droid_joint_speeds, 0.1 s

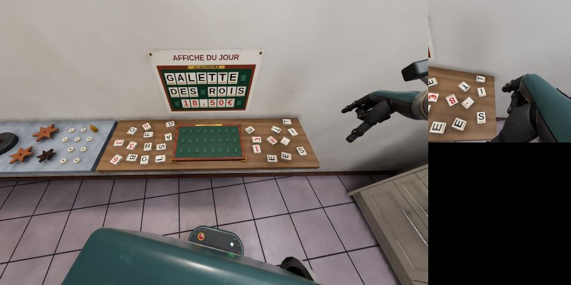R joints 72 87 -53 120 82 -72 49, 472 -307 1159, 2 25 -97, 98 -17 -2, 72, tips 15 -12 123, 15 106 124, 6 44 75, -10 40 66, -21 39 60. Torso joints 754. Base. Camera 122 9 1464, 55 12 -82, 21 -98 0

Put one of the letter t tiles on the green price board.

[0.08, -0.26, 0.05, 0.02, -0.15, -0.26, -0.03, 0.25, 0.000, 0.000, 0.000, 0.000, 0.000, 0.000, 0.000, 0.000, 0.000, 0.000, 0.000, 0.000, 0.000, 0.000, 0.000, -0.002, 0.000, 0.000, 0.00]
